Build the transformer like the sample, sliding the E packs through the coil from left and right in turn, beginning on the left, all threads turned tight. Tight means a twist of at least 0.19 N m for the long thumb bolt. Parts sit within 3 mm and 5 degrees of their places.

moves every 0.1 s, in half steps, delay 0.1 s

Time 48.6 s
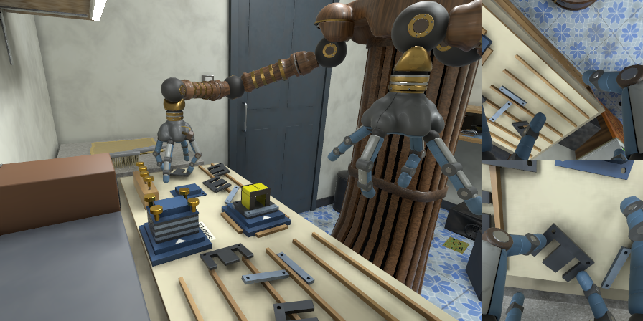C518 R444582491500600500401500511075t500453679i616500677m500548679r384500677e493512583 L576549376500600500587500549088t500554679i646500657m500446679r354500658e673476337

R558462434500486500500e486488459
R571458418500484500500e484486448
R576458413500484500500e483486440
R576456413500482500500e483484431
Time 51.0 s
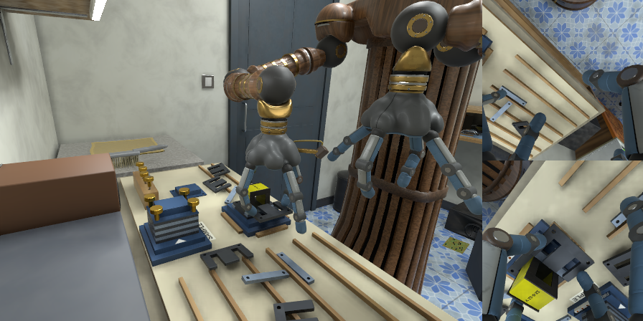C518 R520575401500600500412500452075t500453679i616500677m500548679r384500677e500507504 L576550376500600500587500549088t500554679i646500657m500446679r354500658e672476337

hold
hold
hold
hold
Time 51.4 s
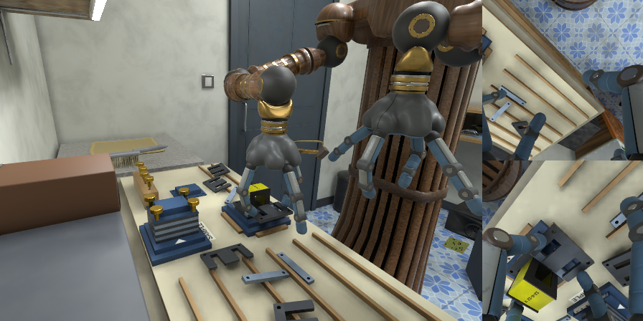C518 R520574401500600500412500452075t500453679i616500677m500548679r384500677e500507504 L576550376500600500587500549088t500554679i646500657m500446679r354500658e672476337

R501496506
hold
hold
hold
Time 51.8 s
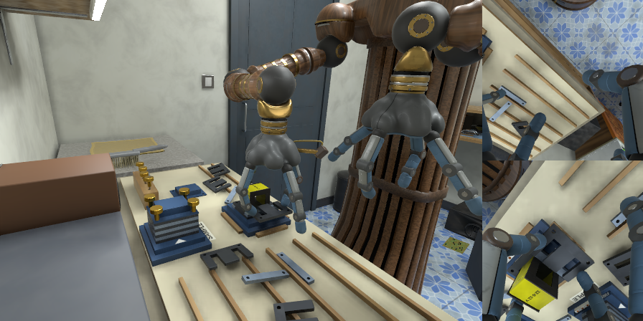C518 R520574401500600500412500452075t500453679i616500677m500548679r384500677e500507504 L576550376500600500587500549088t500554679i646500657m500446679r354500658e672476337

R499500506500500502500
R494502509
R490500520
R486496532
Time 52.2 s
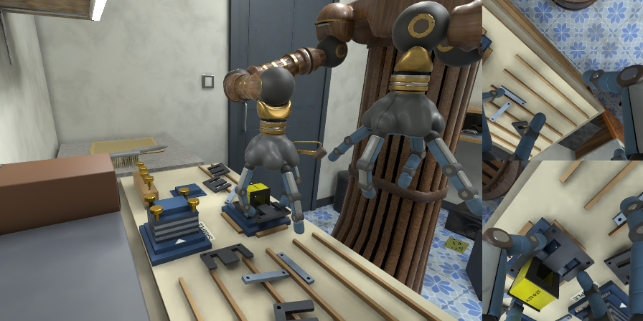C518 R519575403499600500412499452075t500453679i616500677m500548679r384500677e499508506 L576550376500600500587500549088t500554679i646500657m500446679r354500658e672476337

R480496541
R480498543e485500534
R483502537e488500528
R486502528t500529487m500458479e492502521
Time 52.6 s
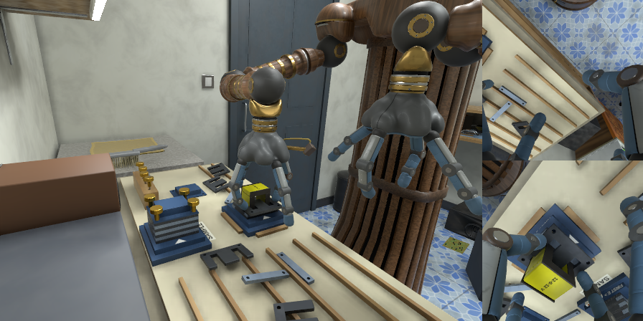C518 R514575411499600499412499452075t500453679i616500677m500548679r384500677e496508515 L576550376500600500587500549088t500554679i646500657m500446679r354500658e672476337

R493502515t500521492i508500496m500468486r493500496
R498498508t500505497i517500491m500489495r483500491
Rt500494500i528500482m500504499r477500486
Rt500493500m500507499r480500487
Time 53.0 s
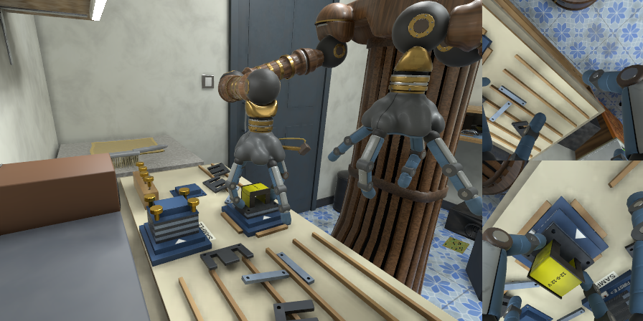C518 R513576413499600500412499452076t500452678i633500668m500547678r368500669e495509516 L576550376500600500587500549088t500554679i646500657m500446679r354500658e672476337

Rt500492501i511500491m500508500r486500489
Rt500497501i505500495m500505501
Rm500501500r497500497
Rt500501500r495500496
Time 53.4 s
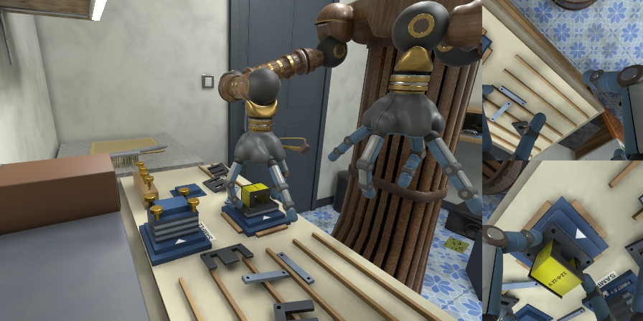C518 R513576413499600500412499452089t500446679i645500658m500554679r358500661e495509516 L576550376500600500587500549088t500554679i646500657m500446679r354500658e672476337

Rm500499500
Rr497500497
hold
hold
hold
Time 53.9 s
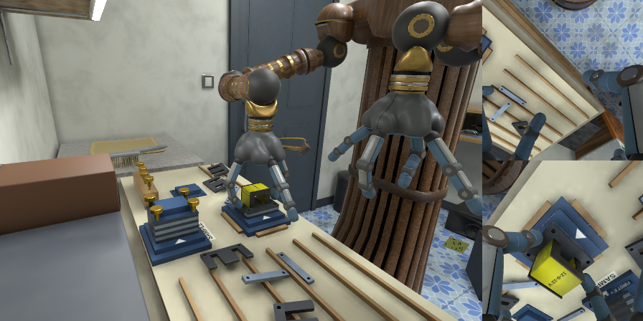C518 R513576413499600500412499452088t500446679i646500657m500554679r354500657e495509516 L576550376500600500587500549088t500554679i646500657m500446679r354500658e672476337

hold
R502500502
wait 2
R502498502
hold
R502496502
R499484506500496500500
R493474517502490500500
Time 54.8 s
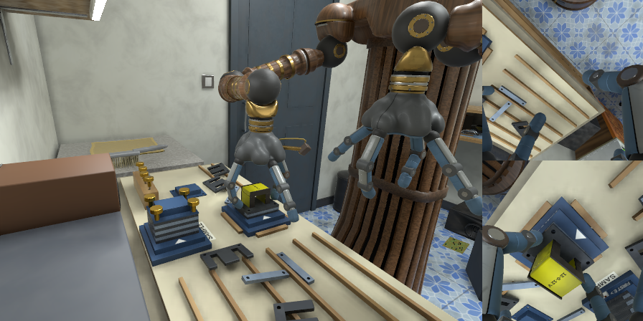C518 R514576413499600500413499451088t500446679i646500657m500554679r354500657e495508516 L576550376500600500587500549088t500554679i646500657m500446679r354500658e672476337

R477480546506470501500
R461490576512448502500e478472543
R449496594516438501500e475468554
R449498598516434499500e477470557
